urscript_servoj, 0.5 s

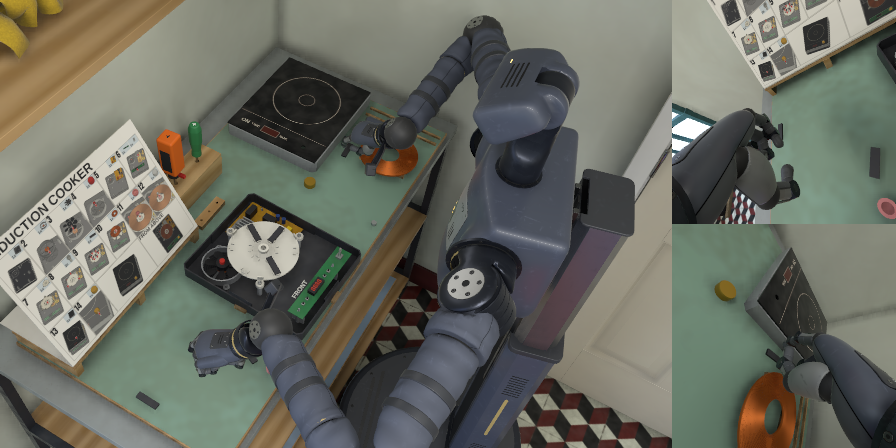R joints 56 76 -95 138 17 -93 85, 350 -374 908, -14 -37 -92, 94 -34 0, 0, tips 32 78 95, 28 110 121, 6 40 64, -10 37 59, -22 37 55. L joints 58 73 -73 122 43 -63 62, 490 311 963, 0 0 -100, -100 -7 0, 14, tips 18 -26 107, 17 -67 108, 6 -44 74, -10 -40 66, -21 -39 59. Torso joints 756. Base. Camera 209 910 2253, 9 -61 -79, -96 -25 8
servoj([0.9803, 1.3334, -1.6603, 2.4063, 0.3043, -1.6193, 1.4840]) # right
rq_move(255) # right
set_thumb([0.032, 0.078, 0.095]) # right
set_index([0.028, 0.110, 0.121]) # right
set_middle([0.006, 0.040, 0.064]) # right
set_ring([-0.010, 0.037, 0.059]) # right
set_little([-0.022, 0.037, 0.055]) # right
servoj([1.0074, 1.2812, -1.2743, 2.1341, 0.7433, -1.0916, 1.0867]) # left
rq_move(218) # left
set_thumb([0.018, -0.026, 0.107]) # left
set_index([0.017, -0.067, 0.108]) # left
set_middle([0.006, -0.044, 0.074]) # left
set_ring([-0.010, -0.040, 0.066]) # left
set_little([-0.021, -0.039, 0.059]) # left
set_torso([0.756])
set_base([0.000, 0.000, 0.0000])

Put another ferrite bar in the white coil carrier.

servoj([0.9121, 1.3058, -1.6920, 2.3299, 0.2294, -1.5795, 1.5454]) # right
set_thumb([0.032, 0.079, 0.095]) # right
set_index([0.028, 0.111, 0.121]) # right
set_middle([0.005, 0.040, 0.064]) # right
set_thumb([0.017, -0.026, 0.107]) # left
set_index([0.018, -0.067, 0.108]) # left
set_little([-0.021, -0.039, 0.060]) # left
set_base([0.000, 0.000, 0.0002])
